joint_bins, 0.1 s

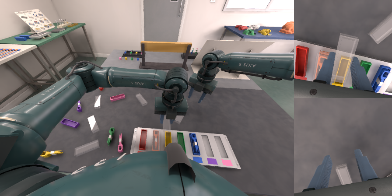R joints 102 25 -115 79 -75 73 75, 537 -141 72, -1 0 -100, -45 -89 0, 44. L joints 79 15 -84 107 -99 96 101, 364 -8 78, 0 0 -100, 16 -99 0, 30. Torso joints 388. Base. Head 13 46. Camera 108 18 467, 68 16 -72, 22 -97 0

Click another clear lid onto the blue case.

128 128 128 128 128 128 128 101 129 112 127 118 126 128 133 49 128 128 128 128 128 128
